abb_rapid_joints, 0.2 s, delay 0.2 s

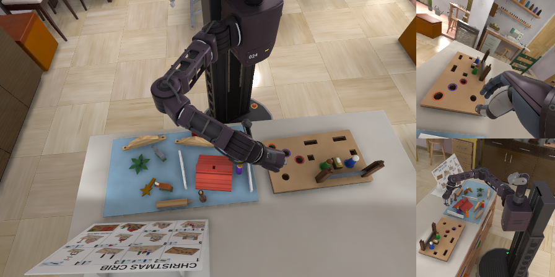R joints 100 60 -99 88 123 -60 -25, 515 -207 917, -18 17 -97, 64 77 2, 20, tips 13 23 105, 20 55 105, 6 56 105, -8 34 55, -18 32 50. Torso joints 546. Base. Camera 707 -473 1597, -46 16 -87, 45 89 -7
MoveAbsJ [99.7,59.6,-98.7,87.9,123.4,-60.1,-25.3], vmax, fine, tool0;
g_MoveTo 19.7;
Set_thumb [12.8,23.0,104.6];
Set_index [19.7,55.1,105.3];
Set_middle [5.6,55.6,105.1];
Set_ring [-8.2,33.8,55.2];
Set_little [-18.0,32.5,50.0];
Set_torso [546.4];
Set_base [0.0,0.0,0.0];

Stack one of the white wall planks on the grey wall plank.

MoveAbsJ [92.1,61.4,-98.7,80.8,129.5,-67.7,-49.4], vmax, fine, tool0;
g_MoveTo 20.0;
Set_thumb [12.0,23.1,104.6];
Set_index [19.7,55.3,105.3];
Set_middle [5.5,55.8,105.1];
Set_ring [-8.2,33.7,54.8];
Set_little [-17.6,32.6,49.4];
Set_torso [542.4];
